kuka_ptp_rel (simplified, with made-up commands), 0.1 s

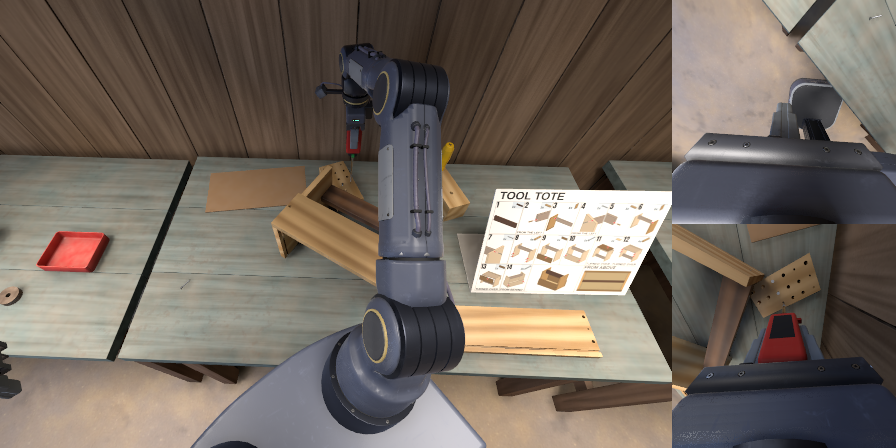R joints 26 49 -6 51 -14 70 -78, 558 -514 221, 0 -1 -100, 79 -61 0, 42. L joints 3 12 -10 112 -22 53 0, 387 320 283, 1 1 -100, 0 -100 -1, 0. Torso joints 591. Base. Head -38 56. Camera 30 -44 832, 44 -34 -83, -61 -79 0

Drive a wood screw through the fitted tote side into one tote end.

R: PTP_REL {A1 -0.04, A2 -0.12, A3 -0.01, A4 0.13, A5 -0.01, A6 0.00, A7 0.03}
R: GRIP(31.8)
